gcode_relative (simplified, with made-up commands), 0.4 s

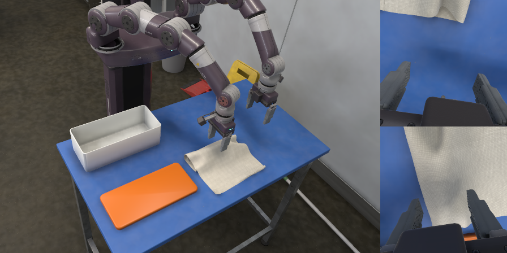R 564 25 82, 0 0 -100, 100 1 0, 66. L 554 223 141, 0 0 -100, -100 -1 0, 94. Base. Camera 1210 -647 1016, -56 46 -69, 55 83 11

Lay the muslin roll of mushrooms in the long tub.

T1 G91 G1 X-1.5 Y3.8 Z-6.7 A-0.1 B0.1 C0.0 S60.2
